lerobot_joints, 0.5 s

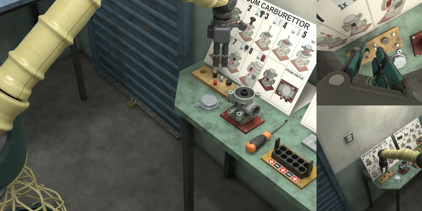R joints 129 -9 8 71 0 -58 44, 903 -44 100, -1 -1 -100, -53 -85 1, 27. Torso joints 510. Camera 176 -1190 1051, 29 70 -65, 90 -42 -5
{"j1.pos": 129.5, "j2.pos": -9.4, "j3.pos": 7.5, "j4.pos": 70.9, "j5.pos": -0.1, "j6.pos": -58.5, "j7.pos": 44.0, "grip.pos": 24, "t1.pos": 510.2}

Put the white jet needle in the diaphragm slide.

{"j1.pos": 129.0, "j2.pos": -9.6, "j3.pos": 7.6, "j4.pos": 70.9, "j5.pos": 0.1, "j6.pos": -57.8, "j7.pos": 44.1, "grip.pos": 24, "t1.pos": 510.2}
